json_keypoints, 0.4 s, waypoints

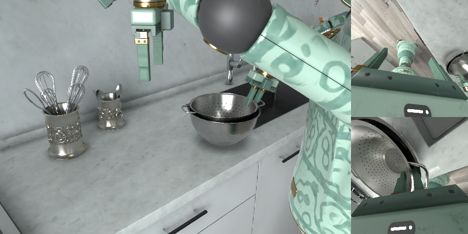R 234 -522 135, 36 15 -92, -83 -40 -39, 18. L 473 45 433, 0 0 -100, 0 -100 0, 110. Camera 304 729 633, 16 -90 -41, -99 -17 -1
{"right": {"points": [190.8, -540.3, 244.9, 250.0, -514.5, 142.0, 218.6, -529.5, 127.1]}, "left": {"points": [473.2, 44.8, 553.5, 473.3, -20.2, 433.5, 473.1, 109.8, 433.5]}}

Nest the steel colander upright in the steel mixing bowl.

{"right": {"points": [186.5, -540.8, 245.7, 245.3, -515.2, 142.9, 218.0, -528.2, 129.4]}, "left": {"points": [473.1, 44.4, 553.2, 473.3, -20.6, 433.3, 473.1, 109.4, 433.2]}}
